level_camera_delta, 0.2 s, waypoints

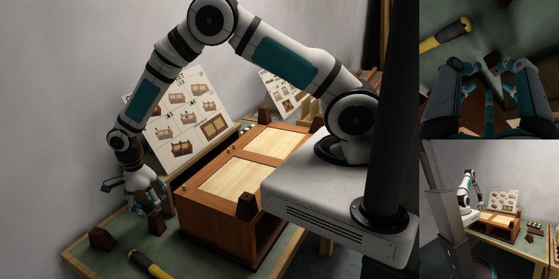R -258 597 748, 9 100 1, 45 -5 89, 57, tips 0 -36 147, 35 -11 147, 22 30 146, -21 29 147, -34 -11 146. Base. Camera 1457, -5 46 89, 99 11 0

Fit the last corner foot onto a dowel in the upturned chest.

R499512501500500501499t500500500i500500500m500500500r500500500l500500500
